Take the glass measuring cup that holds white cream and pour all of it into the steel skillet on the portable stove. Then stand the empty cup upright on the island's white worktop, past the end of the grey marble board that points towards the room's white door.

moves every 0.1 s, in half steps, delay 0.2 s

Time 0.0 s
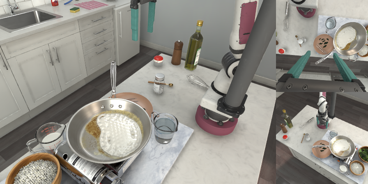C539 R506566406500600500443500418080

hold
R498502498500502500500
R494504496498504500497
R483512491496510498500
R471520486492520498494
R459528480490526499500
R451534477488532499497
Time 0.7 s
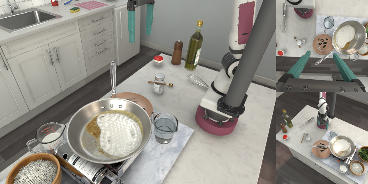C539 R503568405501600498437498422075

R446536473486534499500
R446536471486536499497
R444536473486536501500
R444536473486536501497
R444536473486536501500
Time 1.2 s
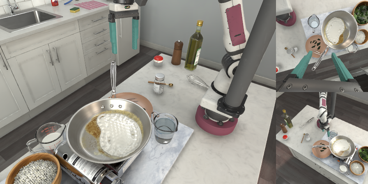C539 R489578398501599486416493446068

R442536473486536501497
R442536473486536499500
R442536473486536499496
R442536473486536501500
R442536473486536501497
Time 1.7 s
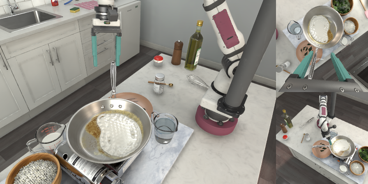C539 R474588390496596474403490478058

R443536475486536501500
R443536475486538501497
R440536473486538501500
R440534473486536501497
R441534475484536501500
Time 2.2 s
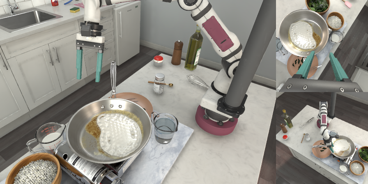C539 R458598383487593465401491513052

R441536475484536501497
R443536475486536499500
R441534475486536499497
R441534475486536501500
R441536475486538501500
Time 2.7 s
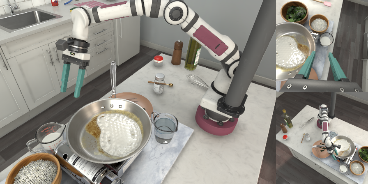C539 R443608376476588459411497546043

R441540477486538501500
R443544477488536501497
R451548479488534501500
R461552482488530501500
R471542488492522500500
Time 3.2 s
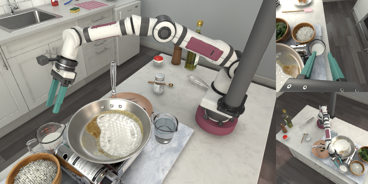C539 R427619369464584459432506573040

R484526493496512502500
R492512496498506502500
hold
hold
R500502500
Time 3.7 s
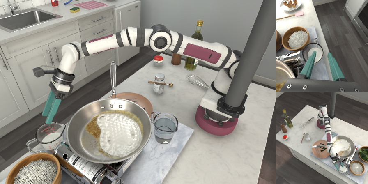C539 R422627367458582460443510581040

R498508498
R496516496
R492532494
R489544491500500500495
R489542491
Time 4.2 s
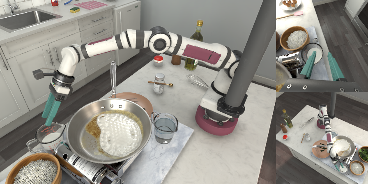C539 R421630366458581460443510581040

R492536492500500500494
R496524494
R498512496
R498504498
hold
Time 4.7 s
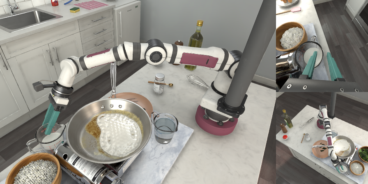C539 R419639364458582460443510581034

hold
R500500500500500500466
hold
hold
hold
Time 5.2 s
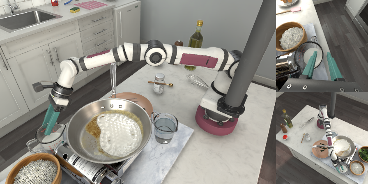C539 R419640364458582460443510581034

hold
hold
hold
hold
R500496500
